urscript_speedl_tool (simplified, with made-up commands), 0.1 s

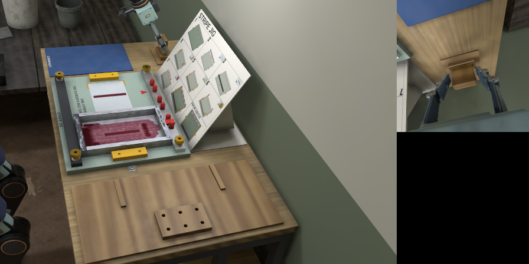R -42 875 1597, 44 88 15, -33 0 95, 76. Base. Camera 943, 7 63 77, 99 -12 0

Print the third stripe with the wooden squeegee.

speedl(in_tool([0.016, -0.005, 0.028, 0.00, 0.00, 0.00]), a=5)
rq_move(115)
set_base([0.000, 0.000, 0.00])
